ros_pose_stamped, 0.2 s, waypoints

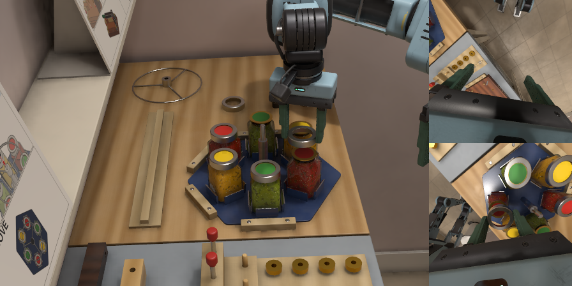R 372 -374 134, -1 -1 -100, 48 -88 0, 53. L 431 -32 252, 0 0 -100, 0 100 0, 110. Base. Camera 1119 285 805, -52 -64 -57, -74 66 -6
right_pose: {position: {x: 0.3721, y: -0.3736, z: 0.1337}, orientation: {x: 0.969, y: 0.248, z: -0.004, w: 0.003}}
right_gripper: {position: 0.0532}
left_pose: {position: {x: 0.4311, y: -0.0315, z: 0.2519}, orientation: {x: -0.001, y: 1.000, z: 0.000, w: 0.001}}
left_gripper: {position: 0.1100}
base: {forward: 0.0000, left: 0.0000, turn_left: 0.000}

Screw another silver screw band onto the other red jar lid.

right_pose: {position: {x: 0.3720, y: -0.3665, z: 0.1197}, orientation: {x: 0.962, y: 0.273, z: 0.000, w: -0.001}}
right_gripper: {position: 0.0437}
left_pose: {position: {x: 0.4309, y: -0.0318, z: 0.2521}, orientation: {x: -0.001, y: 1.000, z: -0.001, w: 0.001}}
base: {forward: -0.0001, left: 0.0000, turn_left: 0.000}
